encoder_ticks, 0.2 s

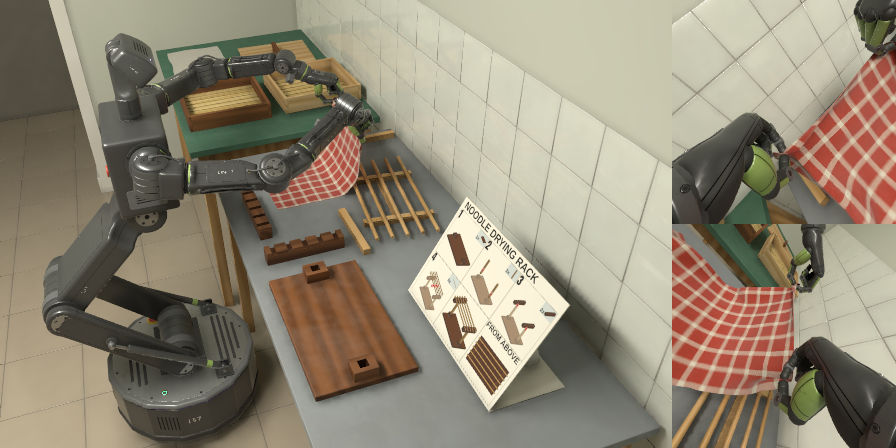R joints 82 12 -50 48 77 -69 -56, 692 -53 178, 37 0 -93, 23 97 9, 0, tips 17 35 106, 20 49 107, 7 45 63, -10 43 56, -22 42 51. L joints 89 44 -79 76 75 -42 14, 692 220 186, 33 -14 -93, -87 34 -36, 0, tips 17 -37 106, 19 -51 108, 6 -45 63, -10 -43 56, -22 -42 51. Torso joints 330. Base. Camera 61 -1750 1166, 24 77 -59, 95 -32 -3
2985,2185,1475,2598,2928,1261,1413,0,17,35,106,20,49,107,7,45,63,-10,43,56,-22,42,51,3058,2553,1147,2909,2903,1567,2208,0,17,-37,106,19,-51,108,6,-45,63,-10,-43,56,-22,-42,51,330,0,0,2048

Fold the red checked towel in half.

2970,2205,1473,2654,2920,1257,1446,0,19,43,102,22,41,102,7,45,63,-10,43,56,-22,42,51,3055,2574,1148,2947,2884,1565,2243,0,18,-46,102,21,-43,103,6,-44,63,-10,-43,56,-21,-41,51,330,0,0,2048
